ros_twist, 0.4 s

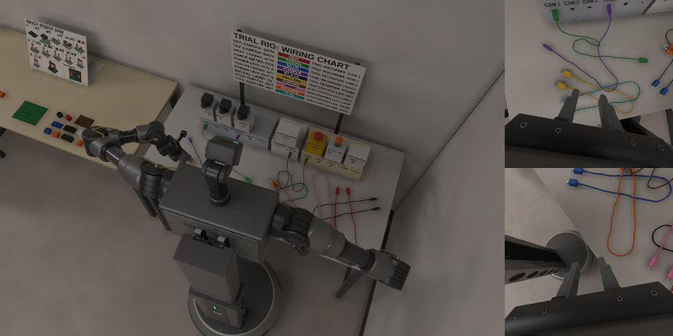R 188 -274 118, 21 44 -87, 90 -44 0, 34. L 392 341 210, 34 -16 -93, -42 -91 0, 36. Base. Camera -413 -285 1874, 45 17 -88, 33 -94 -1

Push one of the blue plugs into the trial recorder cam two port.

right_twist: {linear: {x: 0.000, y: 0.000, z: 0.000}, angular: {x: 0.00, y: 0.00, z: 0.00}}
right_gripper: {position: 0.034}
left_twist: {linear: {x: 0.000, y: 0.000, z: 0.000}, angular: {x: 0.00, y: 0.00, z: 0.00}}
left_gripper: {position: 0.036}
cmd_vel: {linear: {x: 0.000, y: 0.000}, angular: {z: 0.636}}
